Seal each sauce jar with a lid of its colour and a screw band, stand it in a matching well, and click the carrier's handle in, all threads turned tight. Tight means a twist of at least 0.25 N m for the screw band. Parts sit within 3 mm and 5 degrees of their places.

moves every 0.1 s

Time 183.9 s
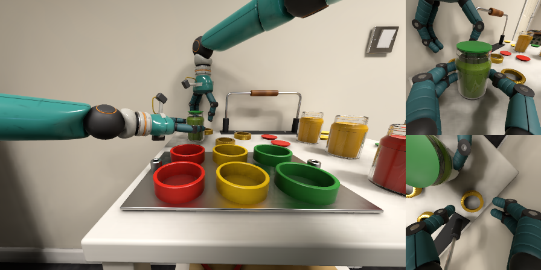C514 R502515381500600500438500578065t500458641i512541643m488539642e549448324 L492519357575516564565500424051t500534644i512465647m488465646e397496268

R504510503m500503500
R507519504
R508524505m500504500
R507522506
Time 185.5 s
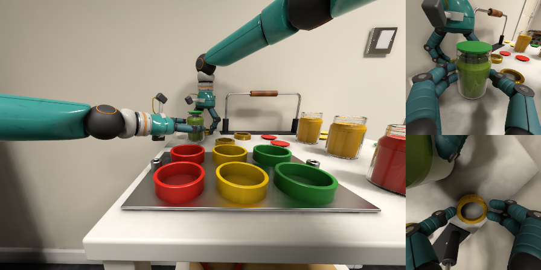C514 R504528382499600504437496577052t500462634i512533633m488530633e552453325 L492519357575516564565500424051t500534644i512465647m488465646e397496268

R504509506t500497506i500495498
Ri500496499m500505503
Ri500494500
Ri500495500
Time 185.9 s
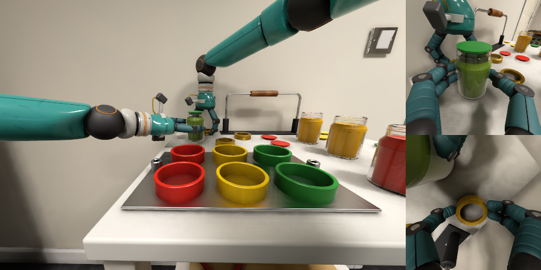C514 R504528382499600504436496577052t500460639i512528631m488532636e552454325 L492519357575516564565500424051t500534644i512465647m488465646e397496268

Ri500495500m500504500
R504505506t500500501i500499500
R504496506t500508494i500497498m500501499
R504484505496501499500t500513491i500494497m500497498
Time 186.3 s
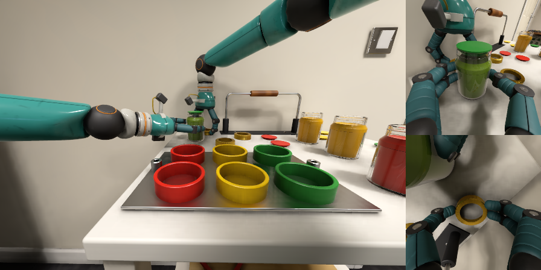C514 R504528381500600503436498577051t500461639i512526631m488531636e552454325 L492519357575516564565500424051t500534644i512465647m488465646e397496268

R503468504497496499500t500516490i500492496m500495498
R501455502498488500500i500492497
R498453496499473501500e500477496
R495458489498458500500t500510497i500490496m500494497
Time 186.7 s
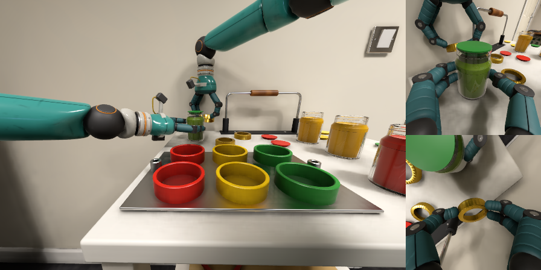C514 R504513381500600501421499562043t500468632i512526631m488531635e552447323 L492519357575516564565500424051t500534644i512465647m488466646e397496267

R494468485499450499500m500493497
R494478484499447500500t500506497i500491498m500489492
R494486485500447500500t500509495i500492499m500492494e505492499
R494491485500446500500t500501500i500501504m500495499e505492498
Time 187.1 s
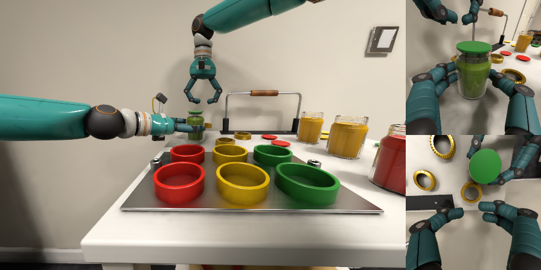C514 R502502374500600500401500490024t500477628i512515627m488521629e554442322 L492519357575516564565500424051t500534644i512465647m488465646e397496267

R494493485500446500500t500501501i500499503m500497501
R494496485500447500500t500501502i500498503m500497502
R494499486500447499500t500504501m500496501
R494501486500446499500t500505500i500495500m500496500e502499500
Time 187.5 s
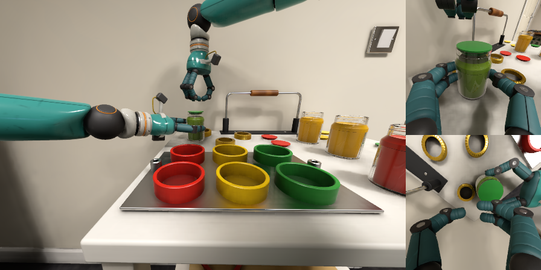C514 R499500368500600500438500422018t500480629i512513631m488518630e557442322 L492519357575516564565500424051t500534644i512465647m488465646e397496267

R494502485500446500500t500505500i500495500m500495500
R494502485500447500500t500505500i500495500m500495500
R494505485499447500500t500504500i500495500m500495500
R493505485499446500500t500504500i500495500m500495500e501503501
